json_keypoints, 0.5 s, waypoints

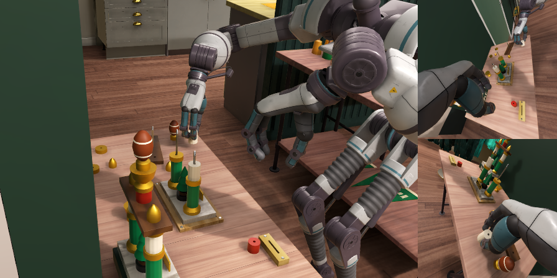R 597 -191 69, 0 0 -100, 71 71 0, 23, tips 22 34 153, 34 78 155, 9 78 155. L 656 361 296, 0 0 -100, -57 82 0, 39, tips 22 -28 153, 33 -87 154, 9 -88 154. Base. Camera 1096 944 698, -39 -79 -47, -91 41 6
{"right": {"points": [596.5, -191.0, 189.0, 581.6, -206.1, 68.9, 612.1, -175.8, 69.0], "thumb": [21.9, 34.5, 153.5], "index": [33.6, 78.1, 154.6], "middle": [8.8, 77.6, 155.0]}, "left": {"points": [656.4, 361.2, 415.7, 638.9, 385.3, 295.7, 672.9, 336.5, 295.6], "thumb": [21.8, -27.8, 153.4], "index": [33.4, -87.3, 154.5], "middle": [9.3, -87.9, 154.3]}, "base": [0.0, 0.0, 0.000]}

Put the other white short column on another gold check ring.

{"right": {"points": [653.1, -117.8, 263.8, 643.4, -127.7, 143.8, 663.1, -108.1, 143.8], "thumb": [22.9, 46.5, 150.5], "index": [32.8, 74.0, 153.6], "middle": [8.4, 71.1, 152.8]}, "left": {"points": [657.1, 361.6, 415.1, 639.5, 385.5, 295.1, 673.5, 336.9, 295.1], "thumb": [21.7, -27.7, 153.4], "middle": [9.2, -87.5, 154.2]}, "base": [0.1, 0.0, 0.000]}
